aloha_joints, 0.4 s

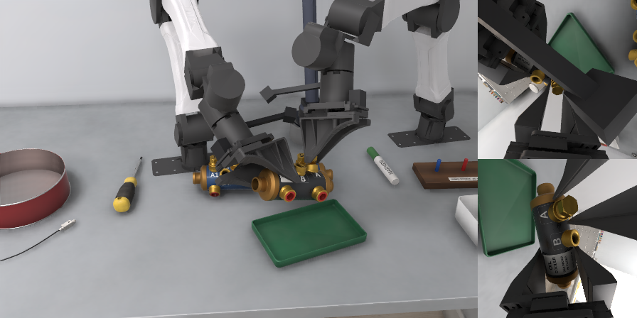R joints 8 -29 145 10 75 71, 359 -172 137, 74 36 -56, 43 38 82, 53. L joints 61 25 70 60 114 98, 321 -115 162, 55 -14 -83, -53 71 -47, 26. Camera 999 -386 636, -82 17 -55, 20 98 0
[1.072, 0.429, 1.228, 1.048, 1.995, 1.709, 0.34, 0.146, -0.515, 2.538, 0.167, 1.317, 1.240, 0.70]

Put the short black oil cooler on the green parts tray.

[1.071, 0.449, 1.189, 1.059, 1.994, 1.562, 0.09, 0.146, -0.515, 2.539, 0.167, 1.316, 1.240, 0.56]
